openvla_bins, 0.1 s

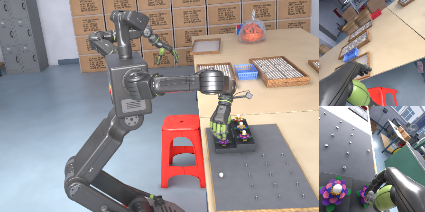R 288 134 1684, 9 93 35, -49 34 -80, 9, tips 15 35 124, 21 57 124, 4 60 125, -13 54 122, -27 56 109. L 51 -264 2284, 9 93 35, -97 16 -17, 96, tips 15 12 123, 21 -106 124, 4 -106 125, -13 -107 122, -28 -104 102. Base. Camera 815, -9 -93 -35

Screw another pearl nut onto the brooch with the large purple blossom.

128 128 128 128 128 128 35 128 126 128 128 130 128 128 130 128 128 131 128 128 130 128 128 128 128 128 128 128 255 128 128 128 128 128 128 128 128 128 128 128 128 128 128 128 128 128 128
